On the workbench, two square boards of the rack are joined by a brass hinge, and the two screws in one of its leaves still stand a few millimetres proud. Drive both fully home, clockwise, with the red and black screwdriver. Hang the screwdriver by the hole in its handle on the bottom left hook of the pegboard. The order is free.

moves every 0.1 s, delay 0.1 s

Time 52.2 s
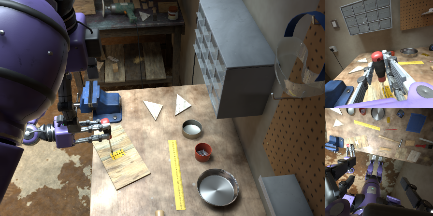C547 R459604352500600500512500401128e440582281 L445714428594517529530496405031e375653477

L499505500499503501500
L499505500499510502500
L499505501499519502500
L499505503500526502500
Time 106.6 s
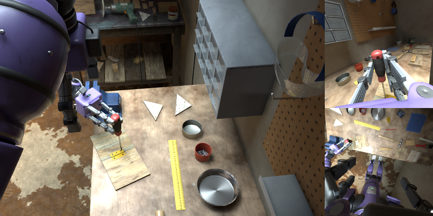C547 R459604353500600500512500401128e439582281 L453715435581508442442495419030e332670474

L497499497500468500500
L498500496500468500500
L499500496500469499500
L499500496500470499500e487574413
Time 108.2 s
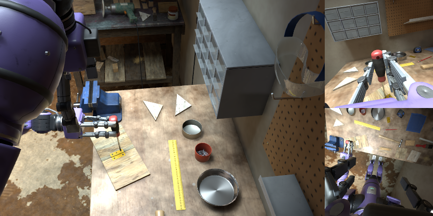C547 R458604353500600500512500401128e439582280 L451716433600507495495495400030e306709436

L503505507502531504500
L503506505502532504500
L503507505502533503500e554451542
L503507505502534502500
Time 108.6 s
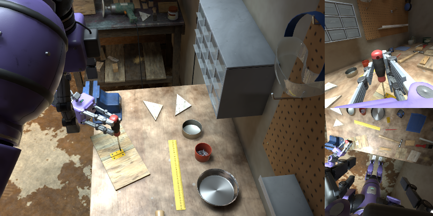C547 R458604352500600500512500401128e439582280 L452716435585507447448495415030e319681466

L503507506503534502500
L504507505503534501500
L505506505503534501500
L505506504504534501500
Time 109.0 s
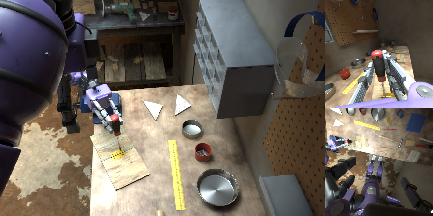C547 R458604352500600500512500401128e439582280 L454716437547507412412495453030e347675474

L506506503503533500500
L506507502503533499500
L504506501503524499500
L502506501503510499500
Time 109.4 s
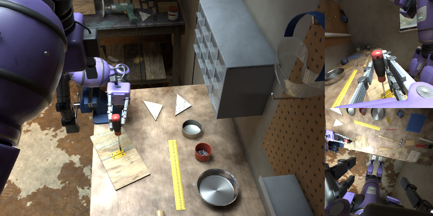C547 R458604352500600500512500401128e439582280 L457716437499508400400494500030e382682467

hold
L498506502
hold
L501506502
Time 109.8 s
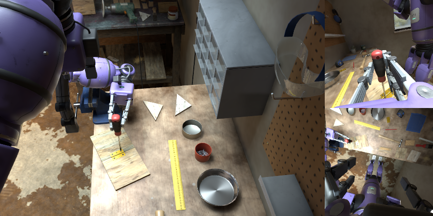C547 R458604352500600500512500401128e439582280 L456716437495508400400495504030e389682464

L501505501
L500504501503500499500
L499503501505500499500
L499503502506500499500
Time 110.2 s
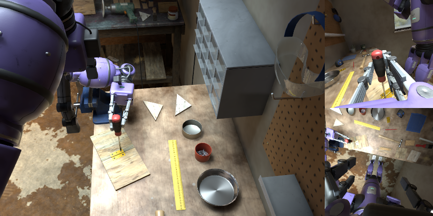C547 R458604352500600500512500401128e439582281 L457716437495509401400495504030e388682464

L500503503507500499500
L500503504508500499500
L500503505508500500500
L500503505506500500500
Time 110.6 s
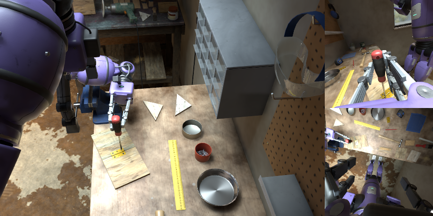C547 R458604352500600500512500401128e439582281 L457716436495516401400496504030e386680466

L499503503
hold
hold
L499503503501500501500
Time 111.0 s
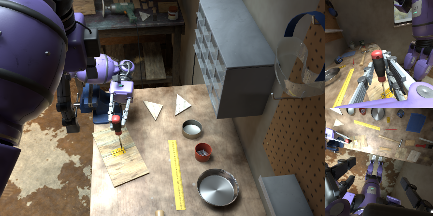C547 R458604352500600500512500401128e439582281 L457716437495518402400496504030e386678467

L499503502499500501500
L499503501497500501500
L499503500496500501500
L499503499495500501500
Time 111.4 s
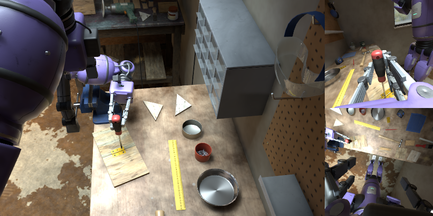C547 R458604352500600500512500401128e439582281 L457716437496515401400495504030e386679466

L499503498495501501500
L499503498496501500500
L499503498497500500500
L499503499497500500500
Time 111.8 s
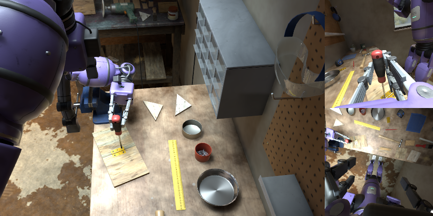C547 R458604352500600500512500401128e439582281 L457716437495511401400495504030e388681465

hold
hold
L500504499
L500505499500501500500
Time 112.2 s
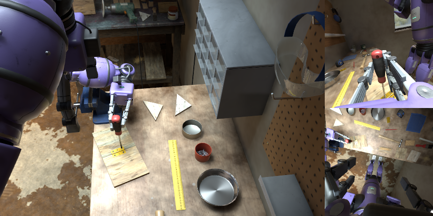C547 R458604352500600500512500401128e439582281 L457716437496509401400495504030e388682465

L500506501501500500500
L500506504501500500500
L500506507502500500500
L501506508504500500500
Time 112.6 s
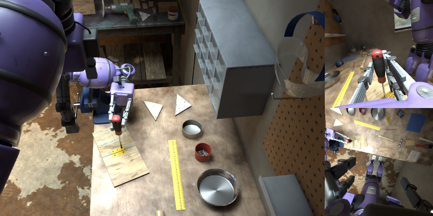C547 R458604352500600500512500401128e439582281 L457716437495509400400495504030e389682464

L501506507
L500506506
hold
L500506505505500500500
hold
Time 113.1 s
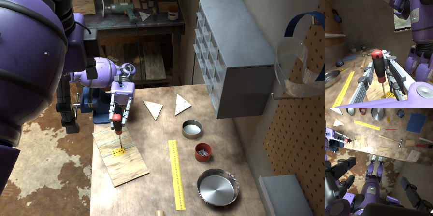C547 R458604352500600500512500401128e439582281 L457716438495508400400495504030e390682463

hold
hold
hold
Le497501501
hold
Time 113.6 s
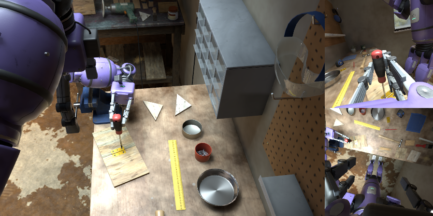C547 R458604352500600500512500401128e439582281 L457716438495509401400495505030e390682463

L500504503503500500500e496504500
L499501500500500500500e496505499
L499495498499497499500
L499487497500492499500
